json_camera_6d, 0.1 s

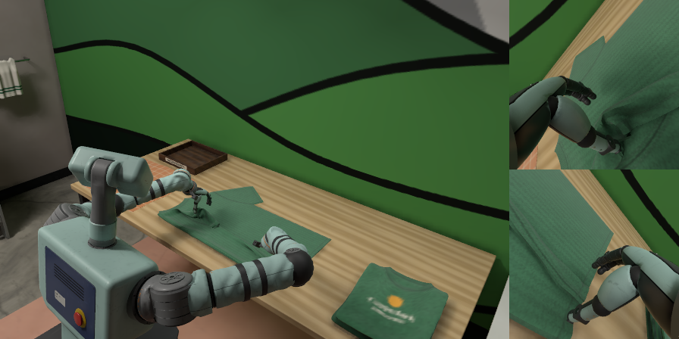R 115 345 1470, -1 88 47, 63 -36 69, 71, tips 13 -2 105, 18 81 105, 3 81 105. L -228 165 1788, -1 88 48, -63 37 -69, 70, tips 13 2 104, 18 -81 105, 3 -81 105. Base. Camera 1020, 3 -89 -45
{"right": {"position": [0.115, 0.345, 1.470], "rotation": [-0.780, -0.305, 0.546, 0.626, -0.363, 0.690], "gripper": 0.071, "thumb": [0.013, -0.002, 0.105], "index": [0.018, 0.081, 0.105], "middle": [0.003, 0.081, 0.105]}, "left": {"position": [-0.228, 0.165, 1.788], "rotation": [0.781, 0.306, -0.545, -0.625, 0.368, -0.688], "gripper": 0.070, "thumb": [0.013, 0.002, 0.104], "index": [0.018, -0.081, 0.105], "middle": [0.003, -0.081, 0.105]}, "base": [0.000, 0.000, 0.000]}

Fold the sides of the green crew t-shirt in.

{"right": {"position": [0.115, 0.341, 1.478], "rotation": [-0.780, -0.305, 0.546, 0.626, -0.402, 0.668], "gripper": 0.081, "thumb": [0.013, -0.010, 0.104], "index": [0.018, 0.088, 0.105], "middle": [0.003, 0.090, 0.105]}, "left": {"position": [-0.232, 0.166, 1.785], "rotation": [0.781, 0.306, -0.545, -0.625, 0.408, -0.666], "gripper": 0.081, "thumb": [0.013, 0.010, 0.103], "index": [0.018, -0.088, 0.105], "middle": [0.003, -0.089, 0.105]}, "base": [0.000, 0.000, 0.000]}
